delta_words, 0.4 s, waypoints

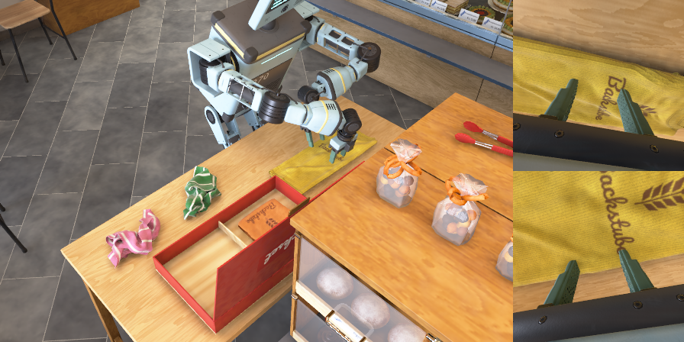R 301 1377 1510, -13 98 13, 76 1 65, 56. L 225 1378 1612, 20 95 -22, 76 -1 65, 56. Base. Camera 1433, -1 69 72, 100 2 0

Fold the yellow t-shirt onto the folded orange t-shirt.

R down 36 away 3 tipaway 0 L left 1 down 34 near 4 tipaway 0 B500500500
